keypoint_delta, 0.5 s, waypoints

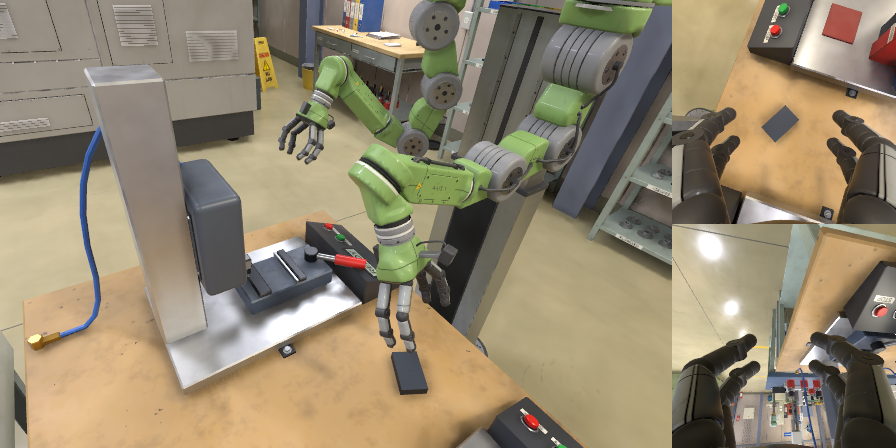R -80 459 995, -40 82 -41, 71 -1 -71, 60, tips 18 -38 146, 18 38 147, -18 38 147, -18 -38 147. L 177 477 423, 36 89 -28, -62 0 -79, 108, tips 18 62 146, 18 -62 146, -18 -62 146, -18 62 146. Camera 638, 5 57 82, 100 -8 0

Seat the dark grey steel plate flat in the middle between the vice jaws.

R495498508497501506503502499t500500500i500500500m500500500r500500500 L494587475606483517488484577t500500500i500500500m500500500r500500500
